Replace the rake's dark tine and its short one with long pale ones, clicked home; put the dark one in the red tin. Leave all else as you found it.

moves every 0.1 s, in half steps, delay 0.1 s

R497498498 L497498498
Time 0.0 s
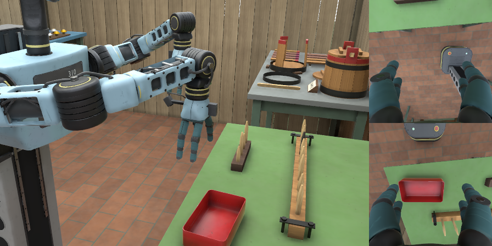C522 R511604470500600500539500592112t519434631i519566631m481566631r481434631e450559425 L502592567500600500461500408112t519566631i519434631m481434631r481566631e455571617

R497494498 L497492498
R497478498e501482503 L498478499e503480499
R497462501e501464503 L498460499e501464498
R497448501e501448503 L497448501e500446500
R496448500e501446503 L496448500e497444501
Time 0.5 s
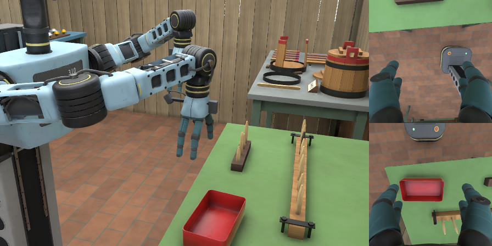C522 R511601470500600500539500592112t519434631i519566631m481566631r481434631e450556425 L502589567500600500461500408112t519566631i519434631m481434631r481566631e456568617

R497458498e501458503 L496458500e497456501
L497476498
R498490499
hold
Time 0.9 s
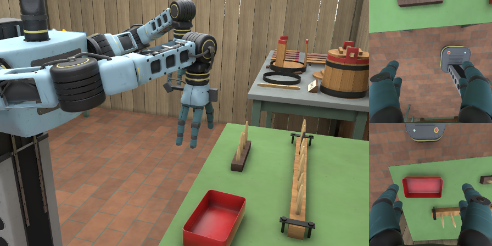C522 R511594470500600500539500592112t519434631i519566631m481566631r481434631e450549425 L502582567500600500461500408112t519566631i519434631m481434631r481566631e455561618

hold
hold
hold
B502503504
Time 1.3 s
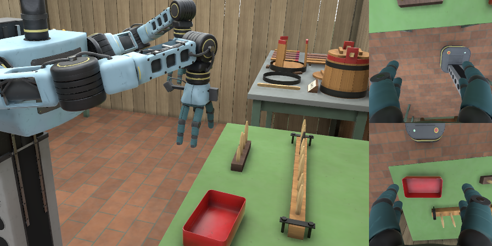C522 R511594470500600500539500592112t519434631i519566631m481566631r481434631e450549425 L502582567500600500461500408112t519566631i519434631m481434631r481566631e455561617

B506510512
B511520523
B516529533
B520538543
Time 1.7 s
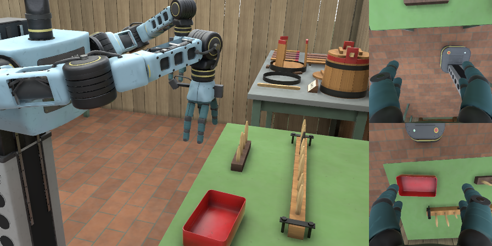C522 R517594478500600500535500594112t519434631i519566631m481566631r481434631e456549430 L503581574500600501465501406112t519566631i519434631m481434631r481566631e455561622

B524545552
B527552559
B530557565
B531561570
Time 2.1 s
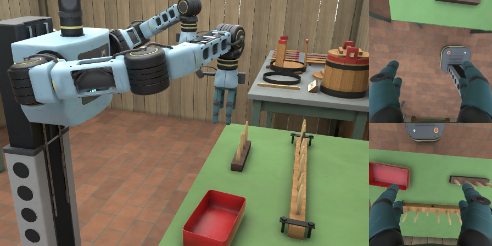C522 R536594512500600500521500598112t519434631i519566631m481566631r481434631e482549452 L508582605500600500480500402112t519566631i519434631m481434631r481566631e453561643

B532564573
B532565574
B533565574
B532563572
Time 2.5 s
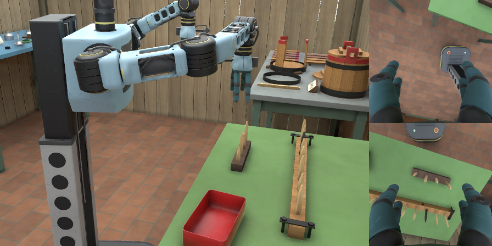C522 R554594562500600500500500600112t519434631i519566631m481566631r481434631e512549491 L507582647500600500500500400112t519566631i519434631m481434631r481566631e445561672

B530560568
B528555563
B526549557
B523542549
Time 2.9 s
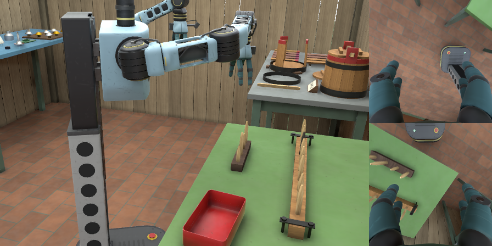C522 R560594610500600499481501598112t519434631i519566631m481566631r481434631e533549533 L498582685500600500519500402112t519566631i519434631m481434631r481566631e432561698

B518534539
B514526530
B509517520
hold
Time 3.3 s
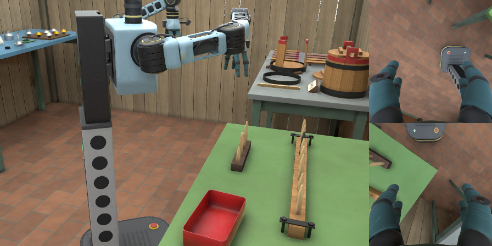C522 R559594637500600499470501596112t519434631i519566631m481566631r481434631e542549560 L489582705500600500530500404112t519566631i519434631m481434631r481566631e422561712

hold
hold
hold
hold
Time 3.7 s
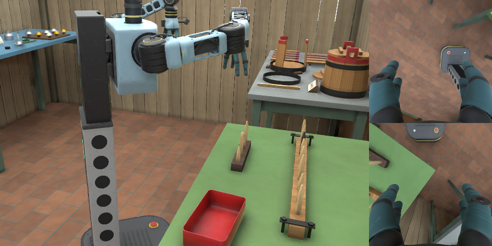C522 R559593638500600500470500595112t519434631i519566631m481566631r481434631e543549564 L489582705500600500530500405112t519566631i519434631m481434631r481566631e421560714

hold
hold
hold
hold
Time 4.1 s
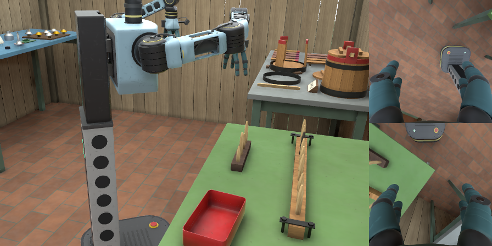C522 R559594639500600499470500595112t519434631i519566631m481566631r481434631e542549564 L489582706500600500530500405112t519566631i519434631m481434631r481566631e421561714

R503500488500506500500t500511500i500490500m500490500r500510500
R507502481500512500500t500512500i500488500m500488500r500512500
R516504465500522500500t500511500i500489500m500489500r500511500
R522504450500530500500t500510499i500490499m500490499r500510499
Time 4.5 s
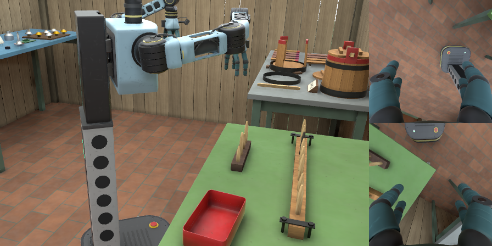C522 R560594637500600500473500596096t519445631i519557632m481557632r481443632e543549563 L489582706500600500530500405112t519566631i519434631m481434631r481566631e421561714

R530506437500538500500t500511500i500489500m500489500r500511500
R534506427500544500500t500511500i500489500m500489500r500511500
R536508424500548500500t500512500i500489500m500489500r500511500
R537508422500548500500t500512500i500489500m500489500r500511500
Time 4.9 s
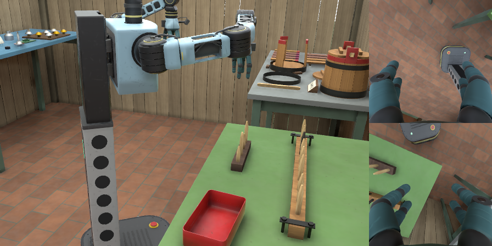C522 R565595627500600500494500600071t519457631i519545631m481545631r481455631e546550555 L489582705500600500530500405112t519566631i519434631m481434631r481566631e421561714

R537508422500548500500t500512500i500489500m500489500r500511500e511502434
R537508422500548500500t500512500i500489500m500489500r500511500e508502435
R537508422500550500500t500511500i500488500m500488500r500512500e504498438
R538508420500550500500t500505500i500489500m500489500r500511500
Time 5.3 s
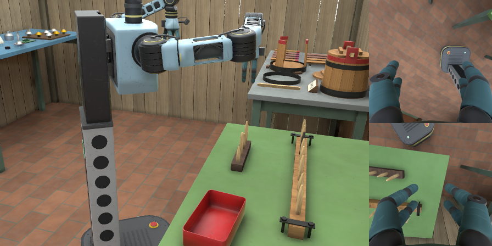C522 R571597615500600500522500598044t519472631i519532631m481532631r481468631e548551544 L489582706500600500530500405112t519566631i519434631m481434631r481566631e421561714

R538508420500550500500t500504500i500494500m500494500r500506500
R538508420499550502500i500498499m500498499r500502499
R537508422499548502500t500506499i500493498m500493498r500507498
R539508423500548500500t500501500i500498500m500498500r500502500
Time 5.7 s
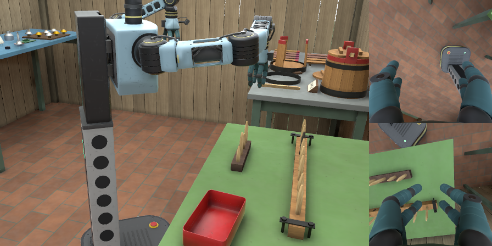C522 R578598603500600500548500588031t519477631i519525631m481525631r481475631e549552533 L489582706500600500530500405112t519566631i519434631m481434631r481566631e421561714

R539508423500548500500t500499500
R537508422498550499500
R537508422498550499500
R537508422498550499500
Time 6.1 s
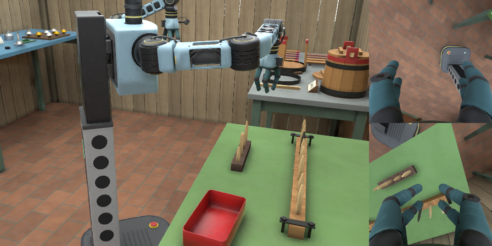C522 R584600590500600500570500571029t519478631i519523631m481523631r481477631e548553524 L489582706500600500530500405112t519566631i519434631m481434631r481566631e421561714

R538510420500550500500e489500456
R538508420500550500500
R537508422500548500500
R537508422500548500500
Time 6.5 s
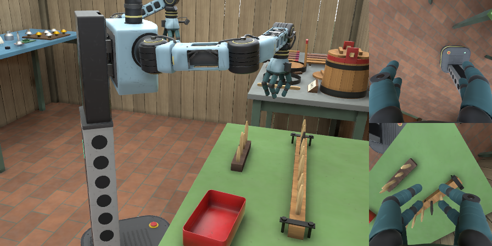C522 R591601578500600500587500548029t519477631i519523631m481523631r481477631e546554517 L489582705500600500530500405112t519566631i519434631m481434631r481566631e421561714

R537510422500548500500
R539508423500550500500
R539508423498550499500
R539508423498550499500
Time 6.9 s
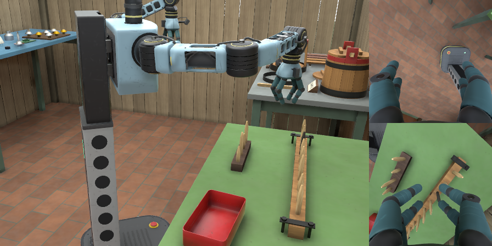C522 R597603566499600501597501523029t519477631i519523631m481523631r481477631e544555511 L489582705500600500530500405112t519566631i519434631m481434631r481566631e421561714

R537508422498548499500
R536510424501548498500
R537518422501548498500e493500484
R536530424500548500500
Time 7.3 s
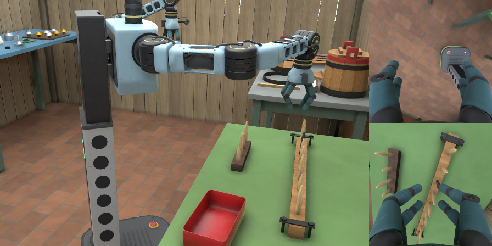C522 R604604553500600501600500495029t519477631i519523631m481523631r481477631e543556508 L489582705500600500530500405112t519566631i519434631m481434631r481566631e421561714

R531548435498542499500
R523566449498534499500
R514566469
R506554482
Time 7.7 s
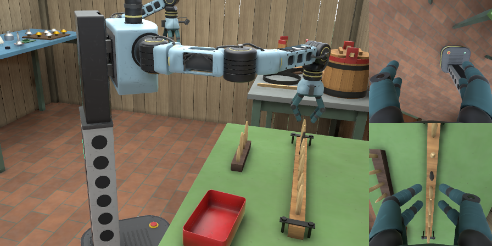C522 R609613543499600500596501472029t519477631i519523631m481523631r481477631e542557506 L489582705500600500530500405112t519566631i519434631m481434631r481566631e421561714

R501530494501504498500
hold
R498504499
hold
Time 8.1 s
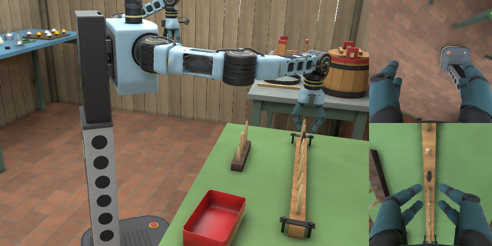C522 R610618542500600500595500469029t519477631i519523631m481523631r481477631e542560506 L489582705500600500530500405112t519566631i519434631m481434631r481566631e421561714

hold
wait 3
R496496500
hold
hold
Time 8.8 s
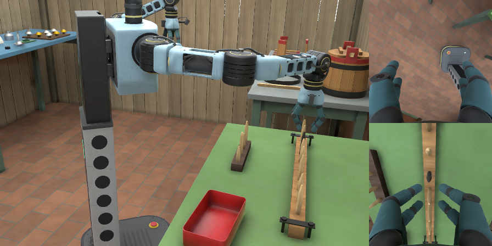C522 R610618542500600500595500469029t519477631i519523631m481523631r481477631e542560506 L489582705500600500530500405112t519566631i519434631m481434631r481566631e421561714

R497498498
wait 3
R498512499
R497526501
R498550503
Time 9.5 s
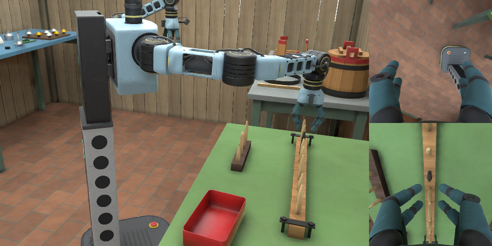C522 R609618542500600500595500469029t519477631i519523631m481523631r481477631e542560505 L489582705500600500530500405112t519566631i519434631m481434631r481566631e421561714

R498570503
R498580503
R496580502
R497566501
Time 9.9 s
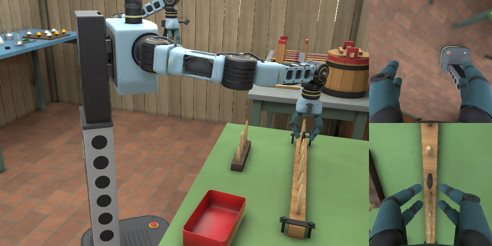C522 R609628542500600500595500469029t519477631i519523631m481523631r481477631e542564507 L489582705500600500530500405112t519566631i519434631m481434631r481566631e421561714

R497548501
R497528501
hold
hold
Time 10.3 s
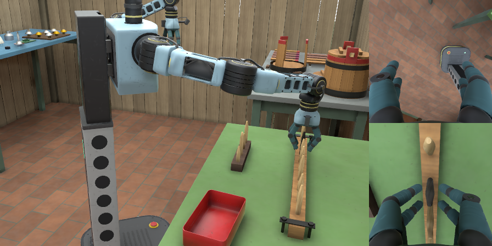C522 R609637543500600500595500469029t519477631i519523631m481523631r481477631e542568508 L489582705500600500530500405112t519566631i519434631m481434631r481566631e421561714

hold
hold
Rt500505500i500494500m500494500r500506500
hold
Rt500505500i500494500m500494500r500506500
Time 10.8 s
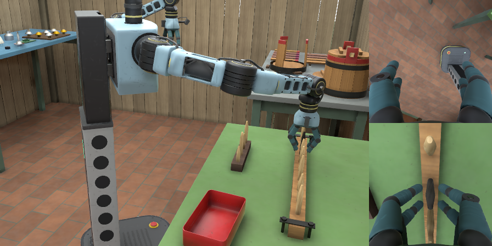C522 R609638543500600500595500469025t519480631i519521631m481521631r481479631e542568508 L489582705500600500530500405112t519566631i519434631m481434631r481566631e421561714

Rt500505500i500494500m500494500r500506500
Rt500505500i500494500m500494500r500506500
Rt500505500i500494500m500494500r500506500
Rt500505500i500494500m500494500r500506500
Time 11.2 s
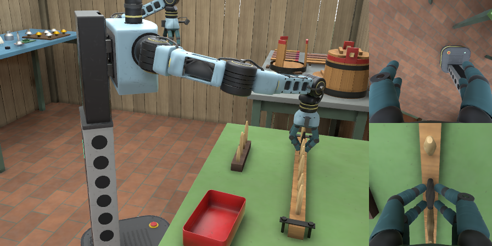C522 R609638543500600500595500469012t519486631i519514631m481514631r481486631e542568508 L489582705500600500530500405112t519566631i519434631m481434631r481566631e421561714

Rt500501500i500499500m500494500r500506500
Rm500494500r500506500
Rt500502499i500496498
Rt500513495i500480491m500485492r500515492
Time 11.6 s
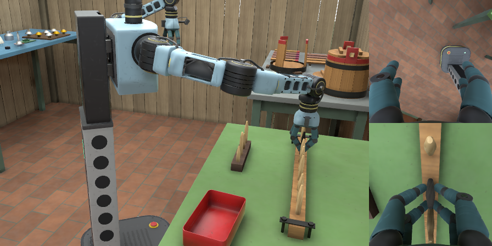C522 R609638543500600500595500469012t519486632i519514632m481507632r481493632e542568508 L489582705500600500530500405112t519566631i519434631m481434631r481566631e421561714

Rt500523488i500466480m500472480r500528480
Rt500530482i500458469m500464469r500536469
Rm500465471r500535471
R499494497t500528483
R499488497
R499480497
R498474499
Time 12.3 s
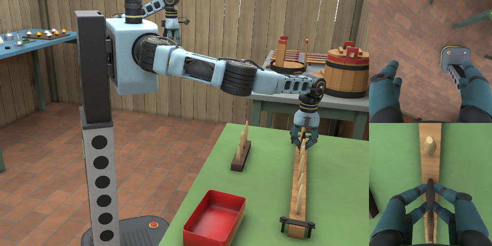C522 R609638543500600500595500469007t519488631i519512631m481505630r481495630e542568508 L489582705500600500530500405112t519566631i519434631m481434631r481566631e421561714

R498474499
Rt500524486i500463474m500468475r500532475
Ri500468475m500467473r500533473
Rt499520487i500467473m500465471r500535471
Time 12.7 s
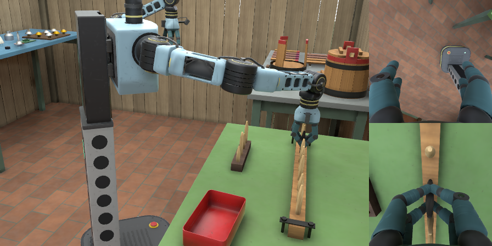C522 R609635544500600500595500469000t519495628i519505629m481505630r481495630e542567508 L489582706500600500530500405112t519566631i519434631m481434631r481566631e421561714

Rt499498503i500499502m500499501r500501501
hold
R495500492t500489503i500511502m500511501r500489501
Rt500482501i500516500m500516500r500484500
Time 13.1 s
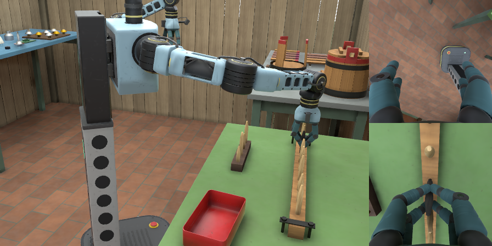C522 R609634544500600501595500469000t519493630i519506631m481506631r481494631e542567507 L489582706500600500530500405112t519566631i519434631m481434631r481566631e421561714

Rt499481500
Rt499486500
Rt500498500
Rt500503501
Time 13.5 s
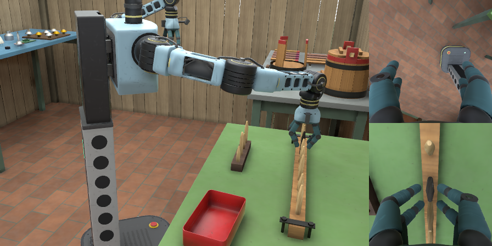C522 R609634542500600501595500469030t518474631i519521631m481521631r481479631e542567507 L489582705500600500530500405112t519566631i519434631m481434631r481566631e421561714

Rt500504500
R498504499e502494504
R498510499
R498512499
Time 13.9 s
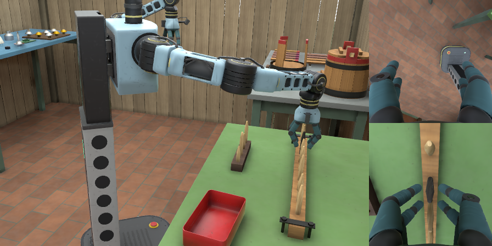C522 R609635543500600500595500469029t519477631i519522631m481522631r481478631e542567507 L489582705500600500530500405112t519566631i519434631m481434631r481566631e421561714

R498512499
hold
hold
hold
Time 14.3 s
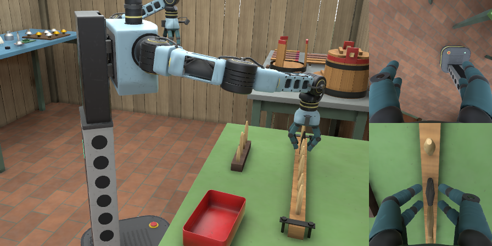C522 R609637543500600500595500469029t519477631i519522631m481522631r481478631e542567508 L489582705500600500530500405112t519566631i519434631m481434631r481566631e421561714

hold
Rt500511500i500490500m500494500r500506500
R497500501
Rt500505500i500495500m500494500r500506500
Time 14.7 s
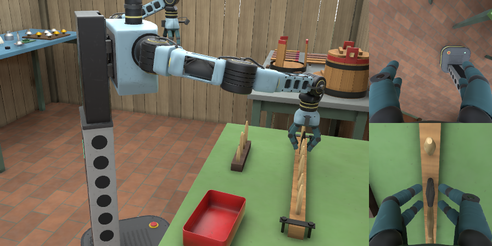C522 R609637543500600500595500469025t519479631i519521631m481522631r481479631e542567508 L489582705500600500530500405112t519566631i519434631m481434631r481566631e421561714

Rt500503500i500496500m500494500r500506500
Rt500502499i500497499m500497499r500503499
Rt500506498i500492497m500493497r500507497
Rt500508497i500487495m500489495r500511495
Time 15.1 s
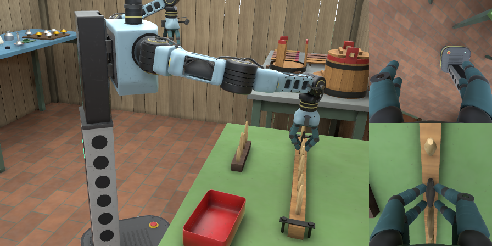C522 R609637543500600500595500469012t519486631i519514631m481515631r481486631e542567508 L489582705500600500530500405112t519566631i519434631m481434631r481566631e421561714

Rt500509496i500486494m500489495r500511495
R498494499t500508497
R498488499t500508497m500496499
R498484499r500504499
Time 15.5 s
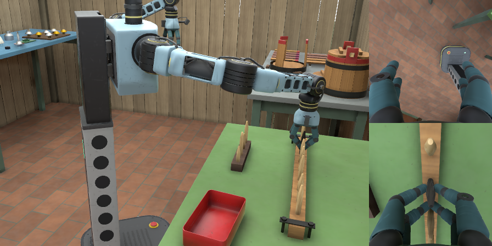C522 R609637543500600500595500469009t519488630i519513631m481506627r481494628e542567508 L489582705500600500530500405112t519566631i519434631m481434631r481566631e421561714

R498482499
R498484499
hold
hold
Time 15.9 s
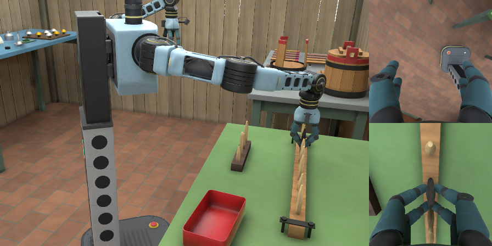C522 R609634543500600500595500469009t519488630i519513631m481507628r481494628e542566507 L489582705500600500530500405112t519566631i519434631m481434631r481566631e421561714

hold
hold
R498484499
R498466499
R498434499
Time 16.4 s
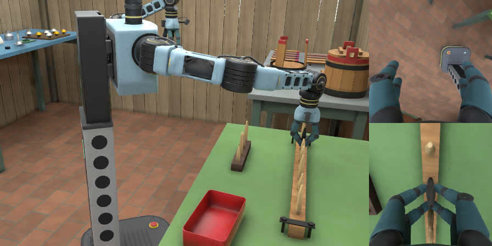C522 R609634543500600500595500469009t519488630i519513631m481507628r481494628e542566507 L489582705500600500530500405112t519566631i519434631m481434631r481566631e421561714

R497406498
R493382491
R483372481497498501500
R462392454496498502500e474458457
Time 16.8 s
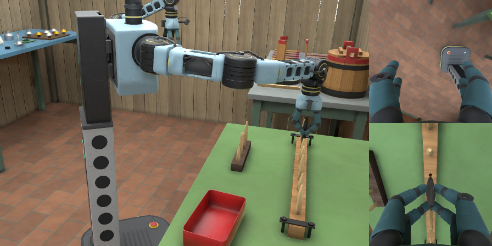C522 R609621543500600501595500469009t519488630i519513631m481507628r481494628e541561505 L489582705500600500530500405112t519566631i519434631m481434631r481566631e421561714

R439420427494498503500
R418456403494498503500
R408480392494498503500
R404494387492498505500
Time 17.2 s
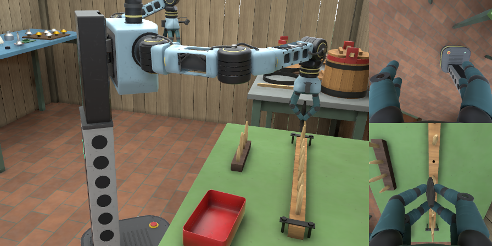C522 R601606533500600498596499470009t519488630i519513631m481507628r481494628e535556495 L489582706500600500530500405112t519566631i519434631m481434631r481566631e421561714

R404498387492498505500
R404500387491498504500
R403500385491498504500
R403500385491498504500
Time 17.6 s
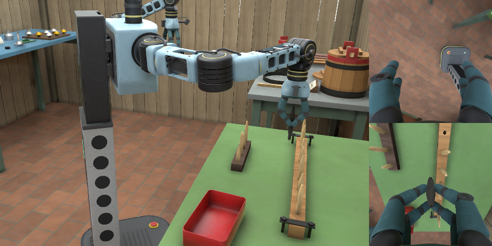C522 R586605515499600494596499472009t519488630i519513631m481507628r481494628e520557481 L489582705500600500530500405112t519566631i519434631m481434631r481566631e421561714

R403500385492498505500
R402500386492498505500
R402500386492498505500e389512467
R402500386491498504500e389516476 Le502504501
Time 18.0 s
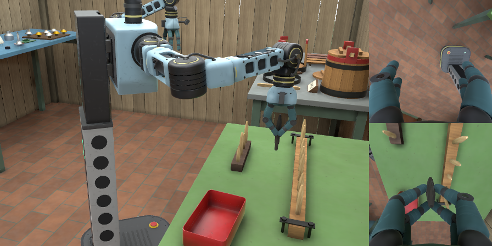C522 R571605497498599490596499473009t519488630i519513631m481507628r481494628e503558472 L489582705500600500530500405112t519566631i519434631m481434631r481566631e421560714

R402500386491498504500e386516484
R404500387491498504500e391514491
R402500386491498504500
R402502386491498504500
